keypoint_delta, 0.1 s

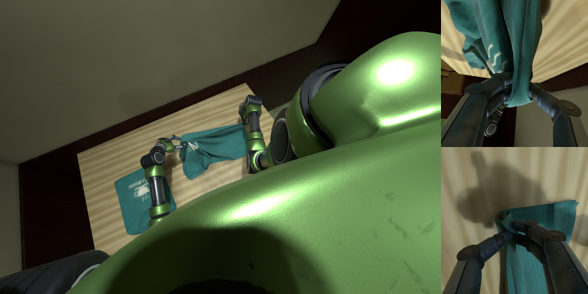R 170 882 525, 11 97 -20, 46 -23 -86, 0, tips 0 -8 144, 12 4 146, -12 5 146. L -211 785 334, 59 68 44, -61 2 79, 6, tips 0 19 145, 12 -5 148, -12 -4 146. Base. Camera 975, 0 93 36, 100 0 0

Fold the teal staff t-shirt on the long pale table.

R502500500499500499499500499t500526484i500479488m500479488 L503484503504497499497498509t500472486i500523486m500522487 B500500500
